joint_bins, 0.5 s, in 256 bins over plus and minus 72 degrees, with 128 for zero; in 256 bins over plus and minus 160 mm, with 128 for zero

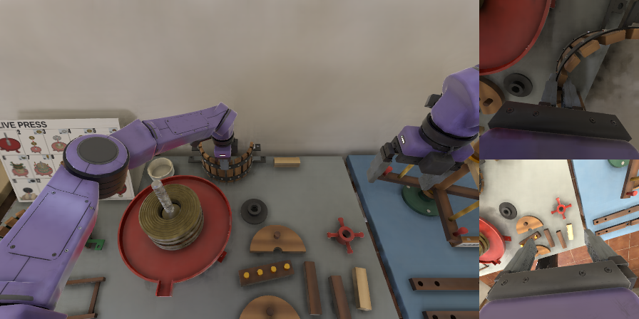R joints 146 81 50 125 63 122 10, 388 -328 363, 0 0 -100, -17 -99 0, 94. L joints 87 5 64 50 82 81 110, 610 52 117, 0 0 -100, 100 -1 0, 14. Torso joints 802. Base. Head 0 52. Camera 125 0 761, 62 0 -79, 0 -100 0

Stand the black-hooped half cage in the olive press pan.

128 129 128 129 128 129 128 255 135 132 129 138 128 131 128 0 128 128 128 128 128 128
